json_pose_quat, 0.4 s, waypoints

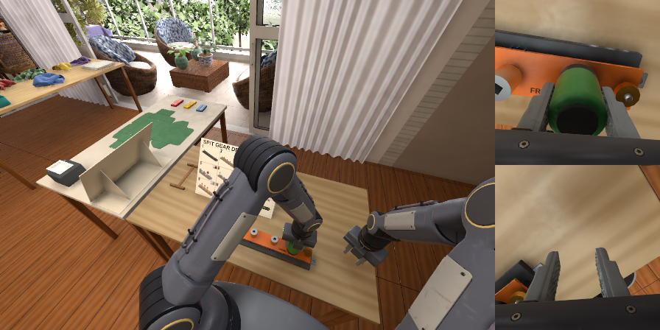R 403 -240 900, 0 0 -100, -57 -82 0, 37. L 384 -42 861, 0 0 -100, 6 -100 0, 47. Base. Camera 50 27 1596, 66 25 -71, 35 -94 0
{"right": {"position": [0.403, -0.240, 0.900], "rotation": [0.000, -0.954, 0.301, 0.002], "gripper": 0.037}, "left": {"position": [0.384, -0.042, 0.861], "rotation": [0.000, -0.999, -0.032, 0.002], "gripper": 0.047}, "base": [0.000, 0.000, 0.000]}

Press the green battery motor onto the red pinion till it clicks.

{"right": {"position": [0.402, -0.240, 0.900]}, "left": {"position": [0.383, -0.042, 0.861], "rotation": [0.001, -0.999, -0.032, 0.002], "gripper": 0.062}}
